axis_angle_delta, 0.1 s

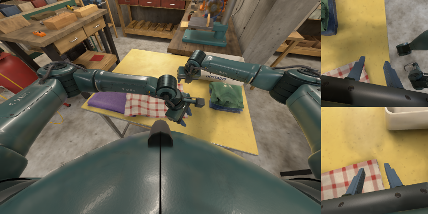R 608 -140 886, 44 4 -90, -3 -100 -6, 47. L 340 -114 904, -1 -46 -89, -82 52 -25, 45. Base. Head 0 54. Camera 102 0 1325, 58 0 -81, 0 -100 0

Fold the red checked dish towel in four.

right position: -0.1 0.0 -0.7; rotation: 0.12 0.05 0.99 0.4; gripper: 4.5
left position: 1.5 -0.5 -0.1; rotation: 0.54 -0.48 -0.69 8.4
base: 0.0 0.0 0.0
head: 0.0 -0.1
